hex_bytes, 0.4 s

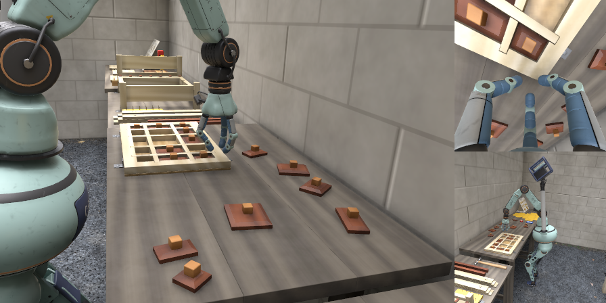R -8 317 998, 3 100 2, 97 -3 25, 32, tips 0 -24 146, 21 12 146, -21 12 146. Base. Camera 388, 1 32 95, 100 -4 0

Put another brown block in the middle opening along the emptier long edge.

421A6980B81E7F08C5C2C8007F4808800800800800800800800800800
